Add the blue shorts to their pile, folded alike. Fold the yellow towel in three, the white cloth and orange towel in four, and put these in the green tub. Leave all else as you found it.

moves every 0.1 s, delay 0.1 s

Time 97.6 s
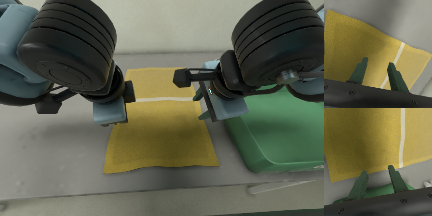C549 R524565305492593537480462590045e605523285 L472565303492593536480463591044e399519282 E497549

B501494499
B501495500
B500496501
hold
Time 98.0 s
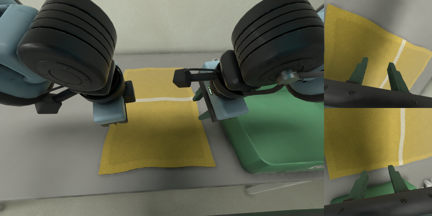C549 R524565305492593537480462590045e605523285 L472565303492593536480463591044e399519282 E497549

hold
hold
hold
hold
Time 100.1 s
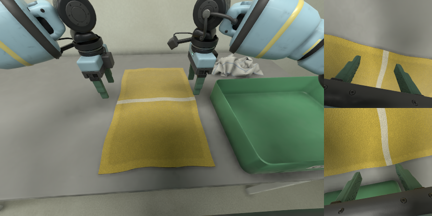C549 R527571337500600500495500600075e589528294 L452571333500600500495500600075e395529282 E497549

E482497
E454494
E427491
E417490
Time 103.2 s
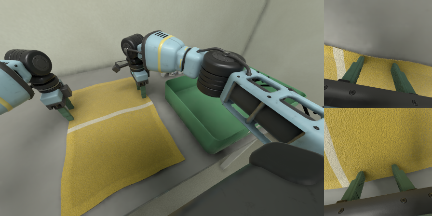C546 R473596367500600500457500590060e535541320 L405596333500600500456500590060e401543256 E474546

R500504500 L500504500
R500504500
R500504500499500500500
hold
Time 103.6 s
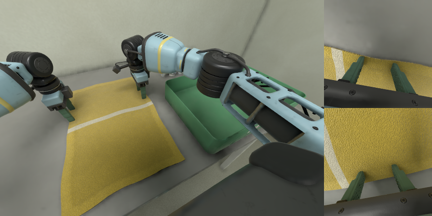C546 R473596367500600500457500590060e535542320 L405597334500600500456500590060e401543256 E474546

hold
R500504501500500500490 L499503501500500500490
R499504502500500500490 L499503502500500500490
R499504502500500500490 L499503502500500500490
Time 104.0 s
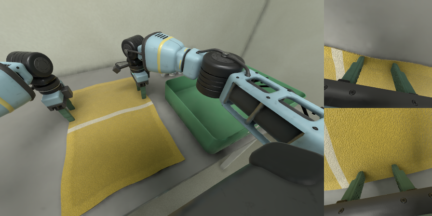C546 R473596367500600500457500590051e534542320 L405597334500600500456500590050e401543257 E474546

R499503502500500500490 L499503502500500500490
R499503502500500500490 L499502502500500500490
R499503503500500500490 L499502502500500500490
R499503503500500500490 L499503503500500500490
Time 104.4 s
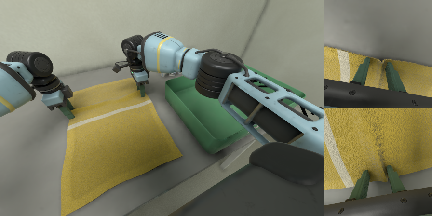C546 R473596368500600500457500590032e533542320 L405597334500600500456500590030e402543257 E474546

R499503502500500499490 L499503503500500500490
R499503502500500499490 L499502502499500500490
R499503502500500500490 L499502502499500500490
R499503502500500500490 L499503502500500500492
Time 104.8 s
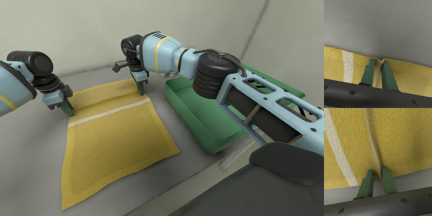C546 R473596369500600500456500590014e531542319 L405597335500600500456500590012e404543258 E474546

R499503502500500500494 L499502502500500500494
R500503501500500500495
R500503501
hold
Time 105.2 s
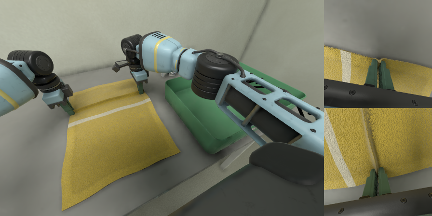C546 R472596369500600500456499590005e531542319 L404597336500600500456500590006e404543258 E474546

hold
R500503500500500499490 L500503501500500500490
hold
hold
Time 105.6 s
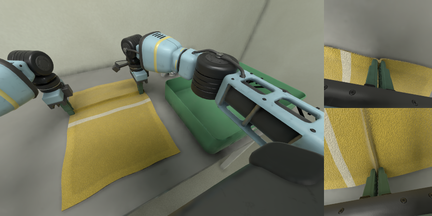C546 R472596369500600500456500590004e530542319 L404597336500600500456500590005e404543259 E474546

hold
R501496498 L501495498
R503487496 L502486495
R504477492 L504477492
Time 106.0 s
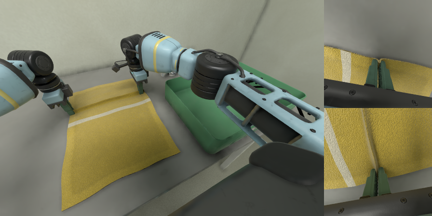C546 R473595369500600500456500590004e532540319 L405595335500600500456500590005e403542257 E474546

R506471488 L505471489
R507471486 L506470486
R508473485 L507472484
R508474483 L508475482
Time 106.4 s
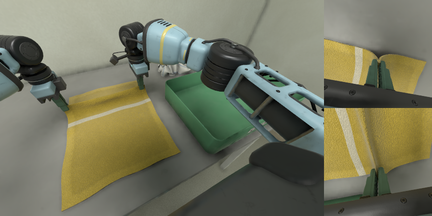C546 R475582363500600500456500590004e540535322 L407582329500600500456500590005e397537253 E474546

R509474481 L509475481
R511476479 L511475479
R512477478 L511477477
R512480476 L511481475
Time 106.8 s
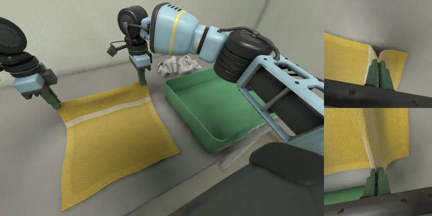C546 R479573355500600500456500590004e549530323 L411573322500600500456500590005e391533247 E474546

R512483475500500501500 L512484475500500500500e486491484
R513486474501500501500 L513486474501500501500e486489483
R514487473502500501500 L514486473502500501500e487486481
R514487472502500501500 L514488471502501501500e487486480
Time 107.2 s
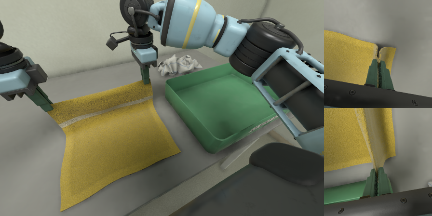C546 R485563342499600502456497590004e559526323 L417563309499600502456497590005e385527239 E474546

R514491471502500501500 L514491470502500501500
R514496471502500501500 L514496471502500501500
R514501472503500501500 L514501472502500501500
R514507472503500501500 L514507473502500501500
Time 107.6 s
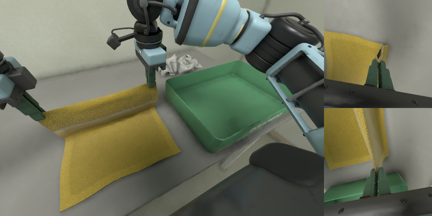C546 R491561330497600506456493590004e568526323 L423561296497600506456493590005e380525232 E474546

R513511473502500501500e519503499 L513512473503500501500
R513515474502500501500e517504499 L513516473503500502500
R512518474503500501500e516504499 L513518473503500502500
R512519475503500502500 L512518475502500501500
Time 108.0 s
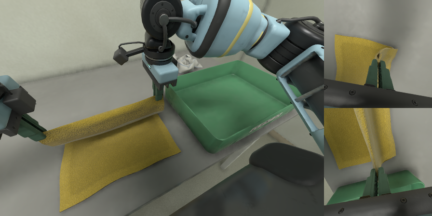C546 R497567318495599510457489589004e575527322 L429567285495599511457488589005e376528226 E474546

R512519476502500501500 L511519477502500501500
R511520477502500501500 L511521478502500501500
R511522478502500501500 L511523478502500501500e496505493
R510524479502500501500 L510524479502500501500
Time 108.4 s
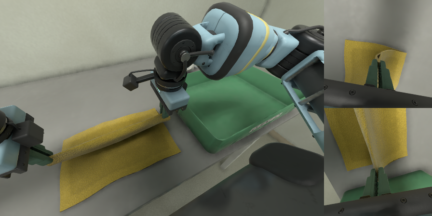C546 R501575309494599513457485589004e579531322 L433575276494599513457485589005e374531223 E474546

R510525480502500501500 L510524480502500501500
R509525482502500501500 L509525481502500501500
R508525483502500501500 L508525483502500501500
R506521487 L506521487
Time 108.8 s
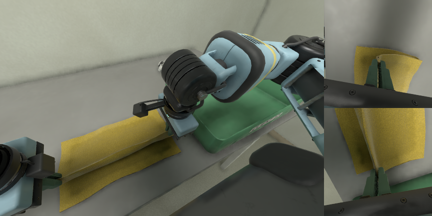C546 R505585301492598516457482589004e580536322 L437585267492598516457482588005e373535222 E474546

R504514491 L504514492
R502507496 L502507496
hold
R500501500
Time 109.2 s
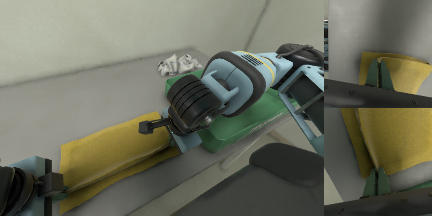C546 R507591298492598517457481588004e580539322 L439591264492598517457481588005e373538222 E474546

hold
L500501500
R501502497499500499500 L501502498499500500500
R502503495497500499500 L502503495497500499500
R502505494496500498500e499499500 L502504494496500498500
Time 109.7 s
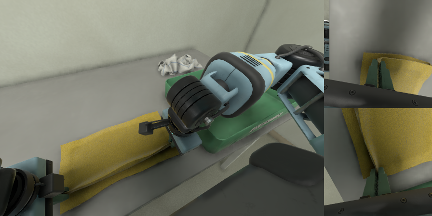C546 R507591296493599515457483589004e580539322 L439591263493599515457483589005e373538222 E474546

R502505495496500498500 L502504495496500498500
R501503496497500498500 L501503496497500499500
hold
R501501500
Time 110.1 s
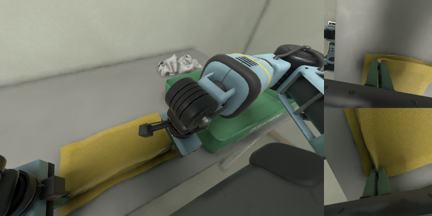C546 R508593295495599511457488589005e580539323 L440593262494599511457487589005e372539222 E474546

L500501500
hold
R500501500500500500535 L500501500499500499535
L500500500
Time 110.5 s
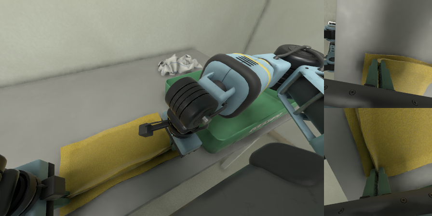C546 R508592295495599511457487589012e580539323 L440593262495599511457488589008e372539222 E474546

R500498500500500500540 L500498500500500500540
R501492500500500500534 L500492500500500500538
R500487501499500500500 L500487501
R497486505496500498500 L498485506497500498500
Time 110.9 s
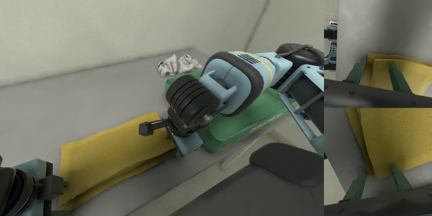C546 R508590295495599511457488589060e580538322 L440590262495599511457488589060e372537222 E474546

R495488510493500497500 L495488510494500497500
R494495513493500496500 L493495512492500497500
R494501512494500497500 L494501512493500497500
R497503507496500498500 L497503508
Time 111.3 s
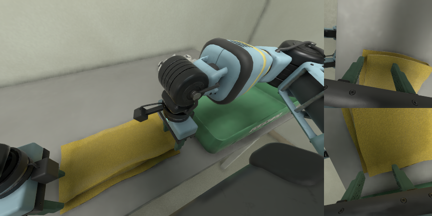C546 R506587300499600501457499590060e579537323 L438587266499600501456499590060e373537223 E474546

hold
R500500500 L500500500
hold
hold
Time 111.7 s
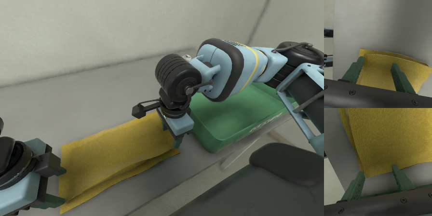C546 R505587300500600500457500590060e579537323 L437587267500600500456500590060e373537223 E474546

R499502502 L500501502
R498503503500500500503 L499503504500500500503
R497505505 L499506506
R496507505 L499507506500500500504
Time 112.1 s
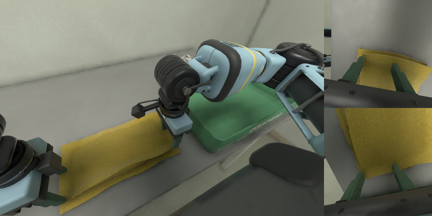C546 R505589302500600500457500590063e578538323 L437589268500600500456500590063e373538224 E474546

R497508504 L499508505
R498508503 L499508504
R498508502 L500509503
R498509501 L500509502
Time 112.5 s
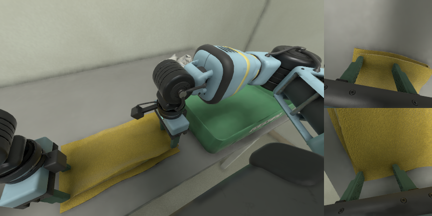C546 R503592303500600500457500590063e578540323 L437592270500600500456500590064e374540225 E474546

R499507501 L500508501
R499505500 L500506501
R499504500 Le500499500
hold
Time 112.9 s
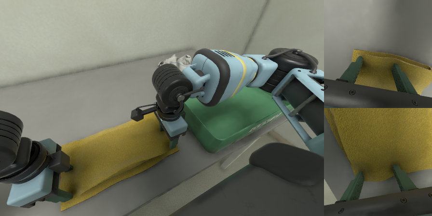C546 R503594303500600500457500590063e577541323 L437594271500600500456499590064e374541225 E474546

hold
hold
R500503501500500500490 L500504500499500499490
R500503501500500500490
hold
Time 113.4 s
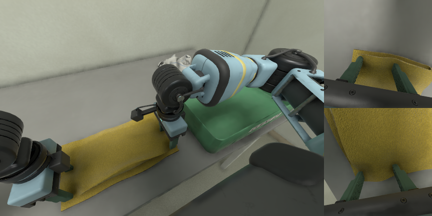C546 R503594304500600500457500590055e578541323 L437594271500600500456500590057e374540225 E474546

hold
R500503500500500500491 L500504500500500500490
hold
hold
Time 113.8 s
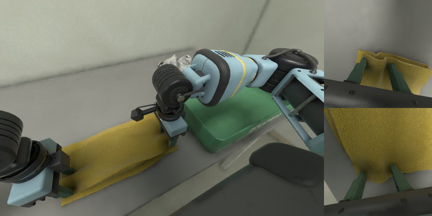C546 R503594304499600501457499590046e578541323 L437594271500600501456499590045e374540225 E474546

hold
R500503500499500499490 L499504499499500500490
hold
hold
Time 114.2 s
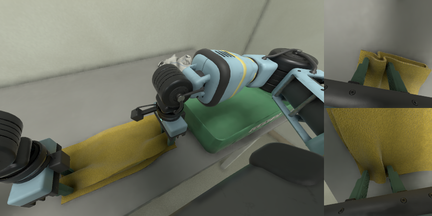C546 R503594304500600500457500590036e577541323 L437594271500600501456500590036e374540225 E474546

hold
R501504500500499500490 L499504499499500500490
hold
R501503500500500499490 L499504500499500500490
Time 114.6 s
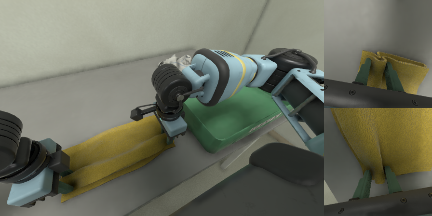C546 R503594304499600500456500590028e578541323 L437594271500600501456500590028e374540225 E474546

hold
R500504500500500500490 L499504500500500500490
R500504500500500500490 L499504500500500500490
R501503500499500500492 L499504500499500501492
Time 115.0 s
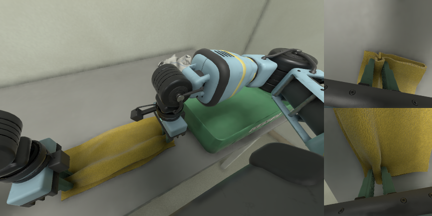C546 R503594303499600501457499590016e577541323 L437594271501600501456500590017e373541225 E474546

R500503500499500499492 L499504500499500501492
R500504501500500499493 L499504500499500500492
R500504500500500499493 L499504500500500500492
R501503500500500500493 L499504500500500500492
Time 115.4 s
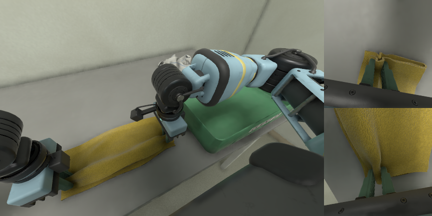C546 R503594303500600500456500590015e577541323 L437594271500600500456500590015e374540225 E474546

hold
hold
hold
R500497502 L499497501
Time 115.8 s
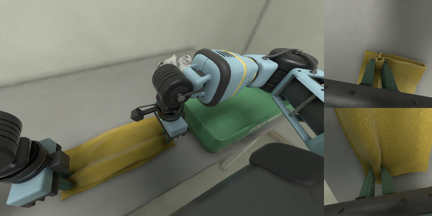C546 R503593303499600500456499590014e578541323 L437593271501600501457500590015e373541225 E474546

R499489503 L498489502
R498480505e498487500 L497480504
R498474505e499484500 L497474505
R498471505e497482499 L497471505
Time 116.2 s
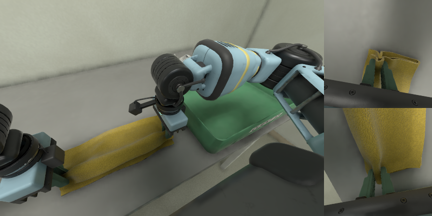C546 R502585305500600500456500590014e577536323 L436586272500600500456500590014e374536225 E474546

R498471505e496485499 L497471505
R498477504e496488499 L498477504
R499485503 L499485502
R500492502 L499492501
